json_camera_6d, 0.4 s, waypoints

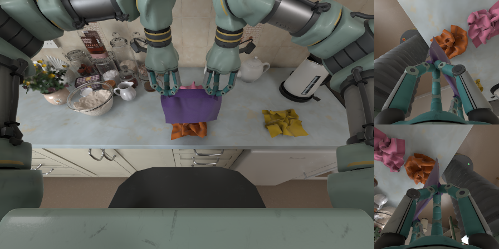R 94 -111 450, 0 57 82, -2 82 -57, 1, tips 0 -4 146, 7 8 146, -9 6 143. L -66 -113 452, 0 57 82, 2 -82 57, 0, tips 0 3 146, 0 -10 144, -10 -7 144. Base. Head 0 55. Camera 1490, 0 -57 -82
{"right": {"position": [0.094, -0.111, 0.450], "rotation": [1.000, 0.020, -0.012, -0.024, 0.823, -0.567], "gripper": 0.001, "thumb": [0.000, -0.004, 0.146], "index": [0.007, 0.008, 0.146], "middle": [-0.009, 0.006, 0.143]}, "left": {"position": [-0.066, -0.113, 0.452], "rotation": [-1.000, -0.015, 0.011, 0.019, -0.822, 0.570], "gripper": 0.000, "thumb": [0.000, 0.003, 0.146], "index": [0.000, -0.010, 0.144], "middle": [-0.010, -0.007, 0.144]}, "base": [0.000, 0.000, 0.000], "head": [0.000, 0.961]}

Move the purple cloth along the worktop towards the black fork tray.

{"right": {"position": [0.094, -0.112, 0.450], "rotation": [1.000, 0.020, -0.012, -0.024, 0.824, -0.566], "gripper": 0.040, "thumb": [0.000, 0.027, 0.121], "index": [-0.029, -0.017, 0.109], "middle": [0.022, -0.012, 0.115]}, "left": {"position": [-0.066, -0.114, 0.452], "rotation": [-1.000, -0.015, 0.012, 0.019, -0.822, 0.570], "gripper": 0.044, "thumb": [0.000, -0.030, 0.119], "index": [-0.029, 0.016, 0.110], "middle": [0.024, 0.014, 0.112]}, "base": [0.002, 0.108, -0.003], "head": [0.002, 0.959]}
